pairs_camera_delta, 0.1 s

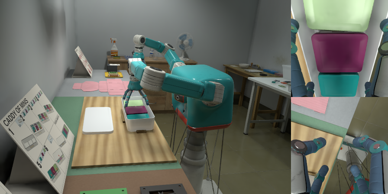R -56 -207 1771, -6 95 29, 96 14 -25, 64, tips 0 -39 123, 38 0 123, 0 38 123, -39 0 123. L -57 25 1353, 0 94 34, 57 -28 77, 126, tips 0 83 117, 83 0 117, 0 -83 117, -83 0 117. Base. Camera 1323, 5 -95 -30

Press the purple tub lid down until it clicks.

R: position x=+0 y=+0 z=+0 grip=+1 thumb thumb_x=+0 thumb_y=+0 thumb_z=+0 index index_x=+0 index_y=+0 index_z=+0 middle middle_x=+0 middle_y=+1 middle_z=+0 ring ring_x=+0 ring_y=+0 ring_z=+0 | L: position x=+0 y=+1 z=-1 rotation rx=+0.0 ry=+0.0 rz=+0.1 thumb thumb_x=+0 thumb_y=-5 thumb_z=+3 index index_x=-4 index_y=+0 index_z=+2 middle middle_x=+0 middle_y=+4 middle_z=+2 ring ring_x=+4 ring_y=+0 ring_z=+2 | base forward=+0 left=+0 turn_left=+0.0
